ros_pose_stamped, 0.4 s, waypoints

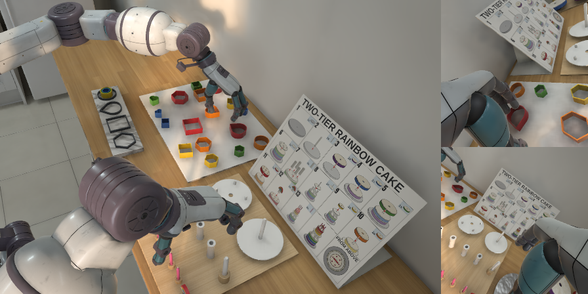R 518 -584 1127, 0 0 -100, 100 0 0, 119, tips 21 -14 152, 30 130 154, 6 130 155. L 890 -128 956, -1 -2 -100, -62 79 -1, 61, tips 21 -17 153, 33 -99 155, 9 -99 155. Base. Camera 339 -887 1711, 42 58 -70, 84 -54 6
right_pose: {position: {x: 0.5180, y: -0.5839, z: 1.1272}, orientation: {x: 0.707, y: 0.707, z: -0.001, w: 0.001}}
right_gripper: {position: 0.1190}
right_thumb: {thumb_x: 0.0213, thumb_y: -0.0136, thumb_z: 0.1519}
right_index: {index_x: 0.0299, index_y: 0.1296, index_z: 0.1536}
right_middle: {middle_x: 0.0058, middle_y: 0.1303, middle_z: 0.1545}
left_pose: {position: {x: 0.8900, y: -0.1284, z: 0.9562}, orientation: {x: 0.327, y: -0.945, z: 0.007, w: 0.006}}
left_gripper: {position: 0.0610}
left_thumb: {thumb_x: 0.0212, thumb_y: -0.0172, thumb_z: 0.1534}
left_index: {index_x: 0.0334, index_y: -0.0985, index_z: 0.1547}
left_middle: {middle_x: 0.0088, middle_y: -0.0987, middle_z: 0.1546}
base: {forward: 0.0000, left: 0.0000, turn_left: 0.000}

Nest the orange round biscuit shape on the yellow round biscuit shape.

right_pose: {position: {x: 0.5179, y: -0.5838, z: 1.1272}, orientation: {x: 0.707, y: 0.707, z: 0.000, w: 0.001}}
right_thumb: {thumb_x: 0.0212, thumb_y: -0.0135, thumb_z: 0.1519}
right_index: {index_x: 0.0300, index_y: 0.1295, index_z: 0.1536}
left_pose: {position: {x: 0.9785, y: -0.2506, z: 0.9327}, orientation: {x: 0.361, y: -0.932, z: 0.010, w: -0.006}}
left_gripper: {position: 0.0612}
left_thumb: {thumb_x: 0.0213, thumb_y: -0.0170, thumb_z: 0.1529}
left_index: {index_x: 0.0333, index_y: -0.0991, index_z: 0.1548}
left_middle: {middle_x: 0.0088, middle_y: -0.0989, middle_z: 0.1547}
base: {forward: -0.0001, left: 0.0000, turn_left: 0.000}
